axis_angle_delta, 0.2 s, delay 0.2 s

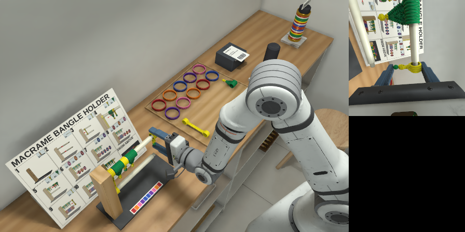R 543 274 210, 95 28 -16, 16 2 99, 66. Base. Camera 15 547 1015, 54 -36 -76, -56 -83 0

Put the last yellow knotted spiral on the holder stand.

position: -0.3 1.1 0.0; rotation: 0.75 -0.49 0.44 0.1; gripper: 5.6
base: 0.0 0.0 0.0
